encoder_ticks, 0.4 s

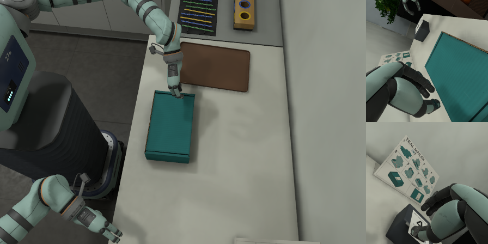R joints 33 88 -47 140 35 -105 138, 456 -375 148, 46 -26 -85, 74 -42 52, 30, tips 13 18 105, 18 60 106, 4 61 105. L joints 76 52 -61 87 114 -56 -38, 590 91 152, 34 -7 -94, -2 100 -8, 13, tips 13 -26 104, 17 -52 105, 3 -52 106. Torso joints 229. Base. Camera 627 -388 941, -2 42 -91, 99 10 3
2427,3051,1509,3636,2449,859,3614,30,13,18,105,18,60,106,4,61,105,2909,2642,1351,3036,3344,1407,1620,13,13,-26,104,17,-52,105,3,-52,106,229,0,0,2048

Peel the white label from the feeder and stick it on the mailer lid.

2289,3066,1452,3574,2114,879,3745,30,13,18,105,18,61,106,4,60,105,2909,2641,1351,3034,3345,1406,1619,13,13,-26,104,17,-52,105,3,-53,105,229,0,0,2048
